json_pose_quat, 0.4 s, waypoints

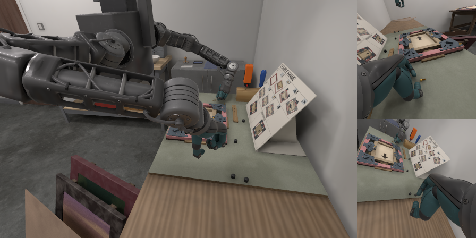R 380 -402 1043, 0 0 -100, 58 82 0, 10, tips 17 29 106, 17 65 108, 6 43 74, -10 40 66. L 402 328 862, -40 -4 -92, -8 100 -1, 10, tips 18 -30 107, 17 -65 108, 6 -44 74, -10 -40 66. Base. Camera 397 -801 1392, -19 83 -52, 98 20 -5
{"right": {"position": [0.380, -0.402, 1.043], "rotation": [0.000, -0.304, -0.953, -0.002], "gripper": 0.010, "thumb": [0.017, 0.029, 0.106], "index": [0.017, 0.065, 0.108], "middle": [0.006, 0.043, 0.074], "ring": [-0.010, 0.040, 0.066]}, "left": {"position": [0.402, 0.328, 0.862], "rotation": [0.205, 0.037, -0.978, 0.011], "gripper": 0.010, "thumb": [0.018, -0.030, 0.107], "index": [0.017, -0.065, 0.108], "middle": [0.006, -0.044, 0.074], "ring": [-0.010, -0.040, 0.066]}, "base": [0.000, 0.000, 0.000]}

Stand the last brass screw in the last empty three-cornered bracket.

{"right": {"thumb": [0.018, 0.029, 0.106], "index": [0.017, 0.064, 0.108], "middle": [0.006, 0.044, 0.074]}, "left": {"position": [0.390, 0.327, 0.857], "rotation": [0.207, 0.017, -0.978, 0.003]}}
